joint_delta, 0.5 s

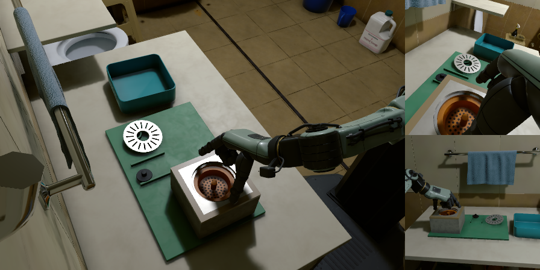R joints 7 4 98 -42 -78 96, 584 -201 136, 41 -12 -91, -10 -99 9, 83, tips 19 -13 147, 19 125 148, 8 52 89, -13 49 80. Torso joints 760. Camera 925 119 856, -41 -47 -78, -80 60 6

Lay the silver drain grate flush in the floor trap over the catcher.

R598511484562597380473t500521501i500485502m500500500r500500500
